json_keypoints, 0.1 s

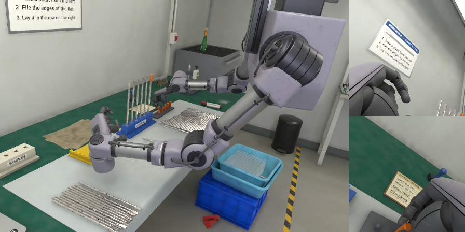R 449 -630 54, 0 0 -100, 88 -47 0, 5, tips 15 37 124, 21 56 126, 5 57 125, -11 40 62, -27 38 57. L 550 -75 199, -20 -98 -9, -74 21 -64, 9, tips 15 -29 108, 22 -63 109, 5 -43 74, -11 -40 66, -27 -38 59. Base. Camera 258 923 646, 6 -93 -38, -99 -11 11
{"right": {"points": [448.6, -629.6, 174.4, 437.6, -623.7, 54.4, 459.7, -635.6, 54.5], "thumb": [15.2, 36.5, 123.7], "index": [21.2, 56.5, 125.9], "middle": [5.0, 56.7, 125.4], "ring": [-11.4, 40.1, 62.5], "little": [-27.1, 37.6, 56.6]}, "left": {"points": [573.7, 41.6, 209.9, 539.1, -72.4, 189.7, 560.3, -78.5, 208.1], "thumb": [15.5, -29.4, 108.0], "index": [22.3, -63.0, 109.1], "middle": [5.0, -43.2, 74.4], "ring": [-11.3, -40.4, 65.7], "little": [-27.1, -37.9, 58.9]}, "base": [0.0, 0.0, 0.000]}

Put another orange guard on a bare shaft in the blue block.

{"right": {"points": [450.4, -627.0, 199.0, 441.3, -622.4, 79.0, 458.8, -632.0, 78.9], "thumb": [16.6, 51.7, 118.2], "index": [20.2, 46.3, 121.6], "middle": [5.0, 48.5, 121.5], "ring": [-11.4, 40.1, 59.8], "little": [-27.1, 37.6, 54.9]}, "left": {"points": [573.7, 41.2, 209.9, 539.1, -72.8, 189.8, 560.2, -78.8, 208.1], "thumb": [15.6, -29.4, 108.0], "index": [22.6, -62.8, 109.2], "middle": [5.0, -43.3, 73.8], "ring": [-11.6, -40.5, 65.2], "little": [-27.4, -37.8, 59.0]}, "base": [0.1, 0.0, 0.000]}
